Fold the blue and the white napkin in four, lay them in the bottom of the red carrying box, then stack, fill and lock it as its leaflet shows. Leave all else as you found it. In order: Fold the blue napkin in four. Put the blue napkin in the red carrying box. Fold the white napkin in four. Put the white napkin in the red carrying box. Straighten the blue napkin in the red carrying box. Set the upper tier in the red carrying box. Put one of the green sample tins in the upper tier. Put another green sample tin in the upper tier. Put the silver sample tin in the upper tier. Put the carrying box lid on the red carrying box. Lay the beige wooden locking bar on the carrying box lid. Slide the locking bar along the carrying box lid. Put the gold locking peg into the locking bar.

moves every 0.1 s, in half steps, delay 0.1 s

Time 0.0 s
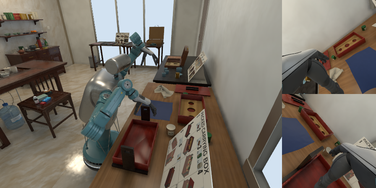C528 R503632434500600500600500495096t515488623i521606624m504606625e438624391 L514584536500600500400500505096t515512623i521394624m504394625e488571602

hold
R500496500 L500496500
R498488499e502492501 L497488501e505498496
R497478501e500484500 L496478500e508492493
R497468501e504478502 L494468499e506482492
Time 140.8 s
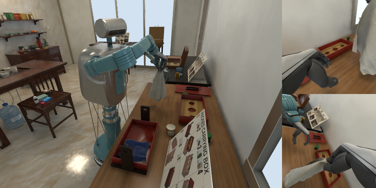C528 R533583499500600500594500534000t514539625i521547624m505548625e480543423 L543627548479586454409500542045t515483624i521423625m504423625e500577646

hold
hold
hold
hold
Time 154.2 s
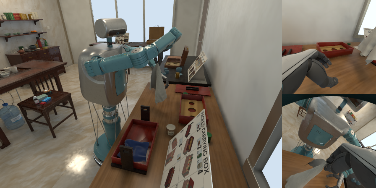C528 R528574500500600499423500564000t512540624i521545624m505549626e496550449 L543640546474567430406500535045t515483624i521423625m504423625e498583646

hold
hold
L491506477495496502500t500499500
L482512452487494504500t501495500i500502500m500502500
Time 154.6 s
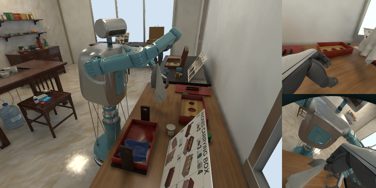C528 R528574500500600499423500564000t512540624i521545624m505549626e496550449 L543640545475567430406500534045t515483624i521423625m504423625e498583646

L473516430481492506500t500497500i500501500
L472516420477488506500t500496500i500502500
L469518416475486505500t500492499i500505500m500503499
L469518416475486505500t500501500i500501500m500501500
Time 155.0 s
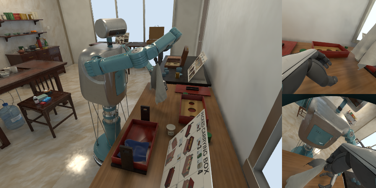C528 R528574500500600499423500564000t512540624i521545624m505549626e496550449 L537642530477555420404500528039t515479624i521425625m504425625e497598641

L469518416477486506500
L469518416477486506500e448604428
L473516423482490504500e452584428
L478512430487492504500e461566432
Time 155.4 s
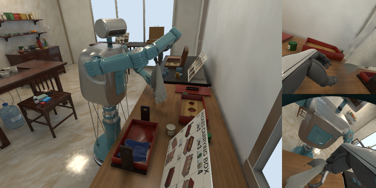C528 R528574500500600499423500564000t512540624i521545624m505549626e496550449 L531646512483539410402500519040t515480624i521425625m504426625e488622628

L483508437492496503500
L488506442496498500500
L489502443
L490502445
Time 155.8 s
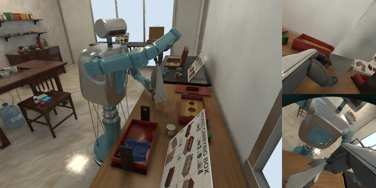C528 R528574500500600499423500564000t512540624i521545624m505549626e496550449 L528647499485534407401500516040t515481624i521425625m504426625e482633615

L491502448
L492502455
L495502475
L497500492
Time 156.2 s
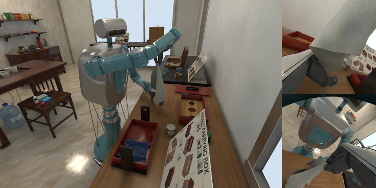C528 R528574500500600499423500564000t512540624i521545624m505549626e496550449 L526647488485534407401500516040t515481624i521425625m504426625e481637604

hold
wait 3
L501496494t500496500i500504500m500505500
L500494487
L499496488t500496500i500504500m500505500
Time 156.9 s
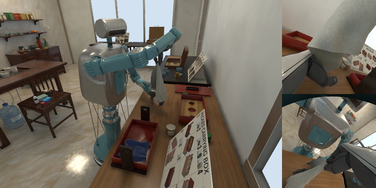C528 R528574500500600499423500564000t512540624i521545624m505549626e496550449 L526647488485534407401500516038t515480624i521426625m504427625e481638603

L500498496t500496500i500504500m500505500
Lt500496500i500504500m500505500
Lt500496500i500504500m500505500
Lt500496500i500504500m500505500
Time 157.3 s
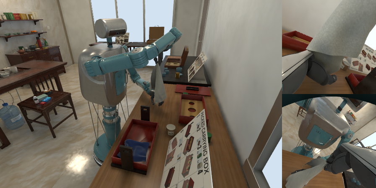C528 R528574500500600499423500564000t512540624i521545624m505549626e496550449 L526646486485534407401500516027t515475624i521432625m504434625e481638601

Lt500496500i500504500m500505500
Lt500496500i500504500m500505500
Lt500496500i500504500m500505500
Lt500496500i500504500m500505500
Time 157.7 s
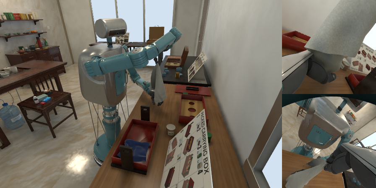C528 R528574500500600499423500564000t512540624i521545624m505549626e496550449 L526646486485534407401500516017t515470624i521437625m504440625e481638601

Lt500496500i500504500m500506500
Lt500496500i500504500m500506500
Lt500496500i500504500m500506500
Lt500496500i500504500m500506499
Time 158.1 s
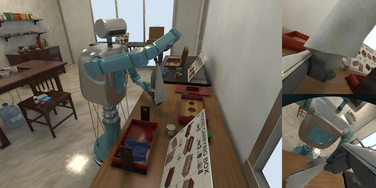C528 R528574500500600499423500564000t512540624i521545624m505549626e496550449 L526646486485534407401500516006t516465624i521442625m504447626e481638601

Lt500495500i500505500
Lt500495500i500505500m500503500
Lt499495500i500505500
Lt499494500i500506499
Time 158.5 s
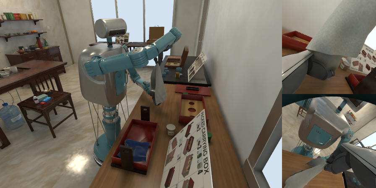C528 R528574500500600499423500564000t512540624i521545624m505549626e496550449 L526646486485534407401500516000t516461625i521447626m504452625e481638601

Lt499493499i500506498
Lt500494499i499503499
Lt501488495i498508497m501504497
Lt502481492i498513495m501507496
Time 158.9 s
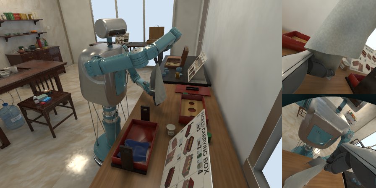C528 R528574500500600499423500564000t512540624i521545624m505549626e496550449 L526646486485534407401500516000t515460626i522448626m504452626e481638601

Lt502477490i498516493m501508495
hold
hold
hold
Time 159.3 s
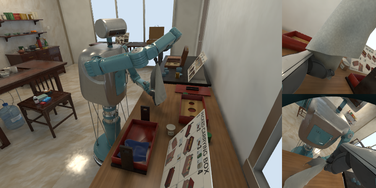C528 R528574500500600499423500564000t512540624i521545624m505549626e496550449 L526646486485534407401500516000t514460625i520449626m505453626e481638601

hold
hold
hold
hold
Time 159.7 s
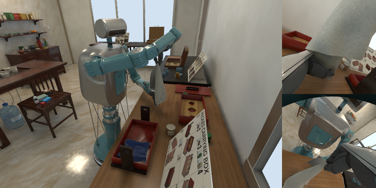C528 R528574500500600499423500564000t512540624i521545624m505549626e496550449 L526646486485534407401500516000t514459625i520449626m505453625e481638601

hold
hold
hold
hold
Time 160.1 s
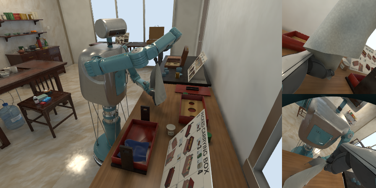C528 R528574500500600499423500564000t512540624i521545624m505549626e496550449 L526646486485534407401500516000t514459625i520449626m505453625e481638601

hold
R500496500 L500502500
R501494503 L501504498
R501492503 L501506498
R499492502 L498506499
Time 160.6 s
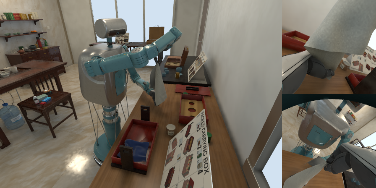C528 R528574500500600499424500564000t512540624i521545624m505549626e496550450 L526647486485534407401500516000t514459625i520449626m505453625e481638601

R499492502 L498506499
R499494502
R502494501 L501504498
R502492501 L501506498
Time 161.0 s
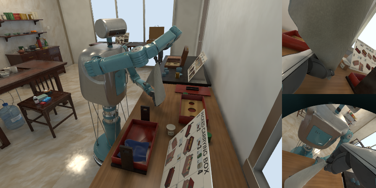C528 R528572500500600499423500564000t512540624i521545624m505549626e496549450 L526648486485534407401500516000t514459625i520449626m505453625e481638601

R500492500 L500506500
R499494502 L500504500
hold
R500498500
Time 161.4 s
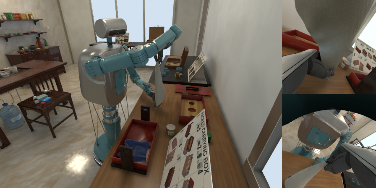C528 R528571501500600499423500564000t512540624i521545624m505549626e496548451 L526649486485534407401500516000t514459625i520449626m505453625e480639600

hold
hold
hold
hold
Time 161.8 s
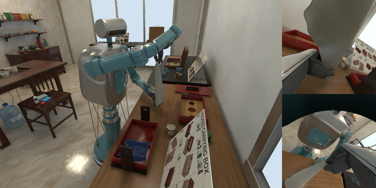C528 R528571501500600499423500564000t512540624i521545624m505549626e496548451 L526649486485534407401500516000t514459625i520449626m505453625e480639600

hold
hold
hold
hold
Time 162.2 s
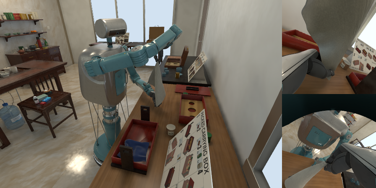C528 R528571501500600499423500564000t512540624i521545624m505549626e496548451 L526649486485534407401500516000t514459625i520449626m505453625e480639600

hold
hold
hold
Lt503480492i500513495m500505497
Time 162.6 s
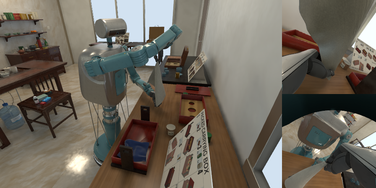C528 R528571501500600499423500564000t512540624i521545624m505549626e496548451 L526649486485534407401500516000t514459625i520449626m505453625e480639600

Lt502496497i501499499m499492500
Lt501515500i501484501m499481501
Lt501523500i500475501m500470502
Lt500524500i500477499m500478500
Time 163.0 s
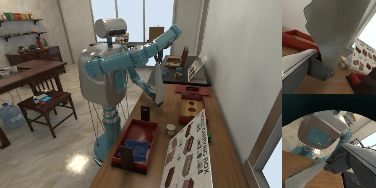C528 R528571501500600499423500564000t512540624i521545624m505549626e496548451 L526649486485534407401500516011t515466624i521440626m504440626e480639600

Lt500513500i500488499
hold
Lt500501500
hold
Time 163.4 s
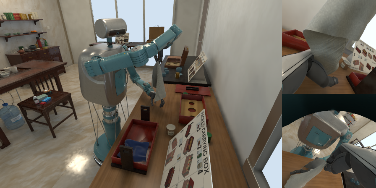C528 R528571501500600499423500564000t512540624i521545624m505549626e496548451 L526649486485534407401500516046t515483625i521423626m504423626e480639600

Li500501500
hold
hold
L502500510
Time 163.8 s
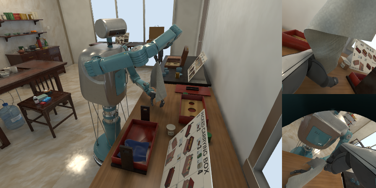C528 R528571501500600499423500564000t512540624i521545624m505549626e496548451 L526649486485534407401500516045t515483624i521423626m504423626e480639600

L507498531
L513498554
L516496569e514472568
R500500500500504500500 L518496575
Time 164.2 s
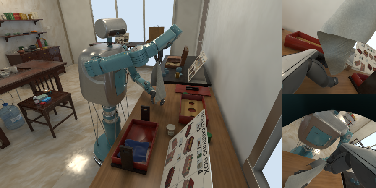C528 R528571501500600499423500564000t512540624i521545624m505549626e496548451 L528649493485534407401500516045t515483624i521423626m504423626e481637606

R500502500500516500500 L518496577
R500502500500530500500e489500465 L518496577502500501500
R502502501502542501500 L521490576505500498500
R503502499502550501500 L522484575513500498500
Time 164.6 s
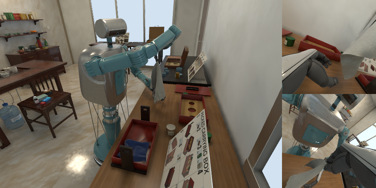C528 R528571501500600499434500575000t512540624i521545624m505549626e495548448 L532648510485535408401500516045t515483624i521423626m504423626e483629621

R503504499500556500500e476498442 L523478573520502497500
R500504500500558500500 L525474569530502495500
R500504500502558501500 L526468568535502493500
R503506499502556501500 L527464566539500494500
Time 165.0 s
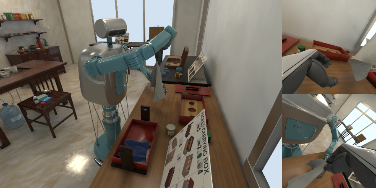C528 R528572501500600500469500595000t512539625i521546624m505549626e491548437 L537643525486551415401500516045t515483624i521423626m504423626e489615635

R503504499500556500500e469488457 L528464564542500493500e518450521
R502504501500558500500 L526464563542502493500e528418528
R501502503500558500500 L523466564541502494500
R502504501502558501500 L527466561539500494500
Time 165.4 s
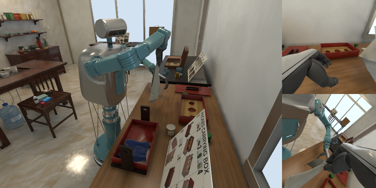C528 R529573501499600500511500599000t512539625i521546624m505549626e485546427 L543636540489574434401501517045t515483624i521423626m504423626e495600642

R502506501502558501500 L518474548531502496500
R501504498500558500500 L512480533522502496500
R500504500500558500500e469458491 L507490517
R502504501500558500500
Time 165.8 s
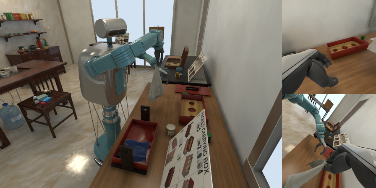C528 R529574501499600500550500586000t513539625i521546624m505548625e479541422 L546632550491586451402500518045t515483624i521423626m504423626e497589645

R502504501500558500500
R502504501502558501500
R502504501502558501500
R502504501500558500500
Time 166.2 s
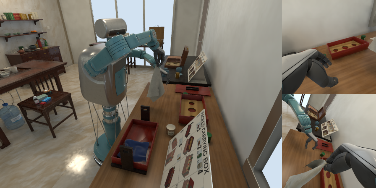C528 R530575501500600501581500558000t513539625i521546624m505548625e474532423 L546632550491587451402500518045t515483624i521423626m504423626e497589645

R502506501500558500500e490452536
R501508503500558500500
R502510501500558500500
R502512501500558500500
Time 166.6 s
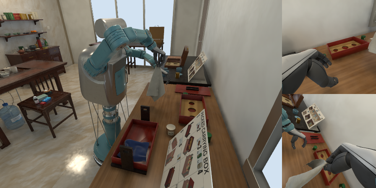C528 R530576501500600501598500520000t513539625i521547624m505547625e472523430 L546632550491587451402500518045t515483624i521423626m504423626e497588645

R502512501500558500500
R502514501500558500500e505470559
R502514501500558500500
R502514501500558500500
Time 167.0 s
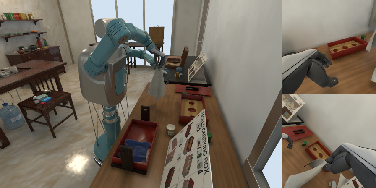C528 R531579501500600501598500478000t513539625i521547624m505547625e473517440 L546632550491587451402500518045t515483624i521423626m504423626e497589645

R502514501500558500500 L500500500
R502514501500558500500
R502514501500554500500e512496558
R502512501500546500500e510498550
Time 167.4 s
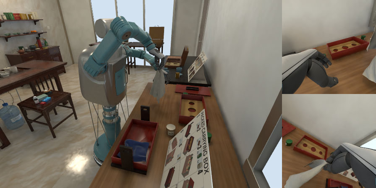C528 R531582502501600501580500440000t514539625i521547624m505547625e476514453 L546632550491587451402500518045t515483624i521423626m504423626e497589645

R501510503500536500500
R500506500500524500500
hold
R500500500
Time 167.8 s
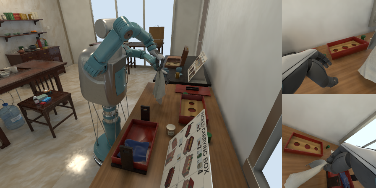C528 R531584502501600501564500424000t514539625i521547624m505547625e478514461 L546632550491587451402500518045t515483624i521423626m504423626e497589645

hold
hold
hold
hold
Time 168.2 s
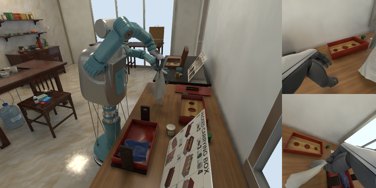C528 R531584502501600501564500424000t514539625i521547624m505547625e478514461 L546632550491587451402500518045t515483624i521423626m504423626e497589645

hold
hold
hold
hold
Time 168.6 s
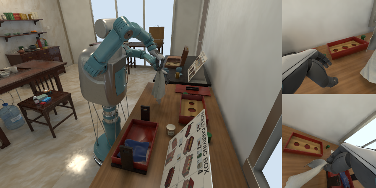C528 R531584502501600501565500424000t514539625i521547624m505547625e478514461 L546632550491587451402500518045t515483624i521423626m504423626e497589645

hold
hold
hold
hold
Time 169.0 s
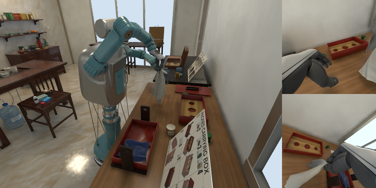C528 R531584502501600501565500424000t514539625i521547624m505547625e478514461 L546632550491587451402500518045t515483624i521423626m504423626e497589645

hold
hold
hold
hold
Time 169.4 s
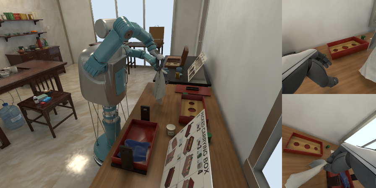C528 R531584502501600501565500424000t514539625i521547624m505547625e478514461 L546632550491587451402500518045t515483624i521423626m504423626e497589645

hold
hold
hold
hold
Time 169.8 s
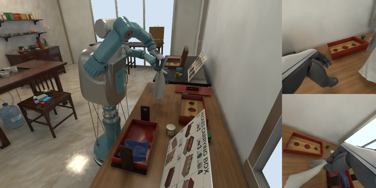C528 R531584502501600501565500424000t514539625i521547624m505547625e478514461 L546632550491587451402500518045t515483624i521423626m504423626e497589645

hold
hold
hold
hold
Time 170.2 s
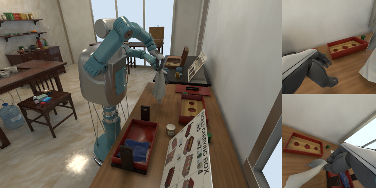C528 R531584502501600501565500424000t514539625i521547624m505547625e478514461 L546632550491587451402500518045t515483624i521423626m504423626e497589645

hold
hold
hold
hold
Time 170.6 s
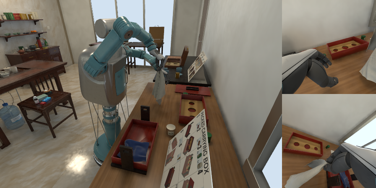C528 R531584502501600501565500424000t514539625i521547624m505547625e478514461 L546632550491587451402500518045t515483624i521423626m504423626e497589645

hold
hold
hold
hold
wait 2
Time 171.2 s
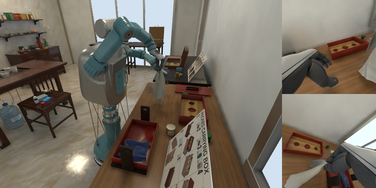C528 R531584502501600501565500424000t514539625i521547624m505547625e478514461 L546632550491587451402500518045t515483624i521423626m504423626e497589645

hold
hold
hold
L501498480496496503500t500497500i500503500m500503500
L501496460493494505500i500503499m500502499
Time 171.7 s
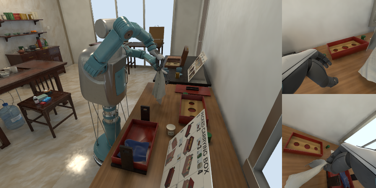C528 R531584502501600501565500424000t514539625i521547624m505547625e478514461 L546632549491586450402500517045t515483624i521424626m504423626e497589645

L500496439487492507500t501490499i500507499m500504499
L499494428485488508500t500499500i500502500m500501500
L500494421482488509500t500494499i500504500m500503500
L500494421482488509500t499503500i500498500m500500501e533542441
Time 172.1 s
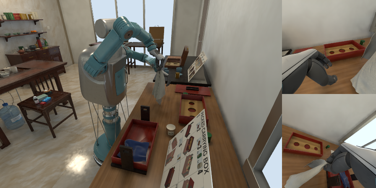C528 R531584502501600501565500424000t514539625i521547624m505547625e478514461 L546631536490581442401496511035t516477624i521429625m504426625e503596638

L500494421484488510500
L500494421484488510500
L499494420482488509500
L498496422485488508500
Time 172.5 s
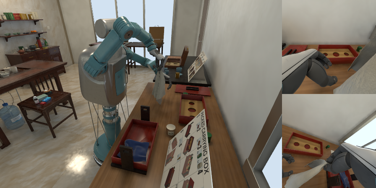C528 R531584502501600501565500424000t514539625i521547624m505547625e478514461 L547629519490572431401490503038t515479624i521427625m504426626e509606624

L498500427488490505500
L494504434494494503500
L493506444e511514449
L495504457498500499500
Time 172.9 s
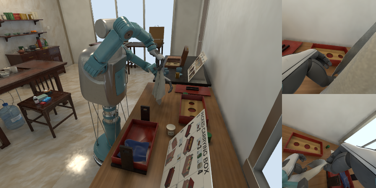C528 R531584502501600501565500424000t514539625i521547624m505547625e478514461 L546629503492567426401486498038t515480624i521427625m504426626e512614610

L499502477
hold
hold
hold
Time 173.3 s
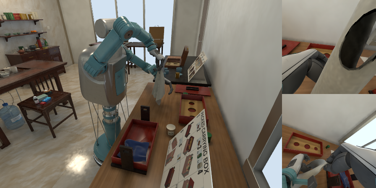C528 R531584502501600501565500424000t514539625i521547624m505547625e478514461 L545629499492566426401486498038t515480624i521427625m504426626e513614604

hold
hold
hold
hold
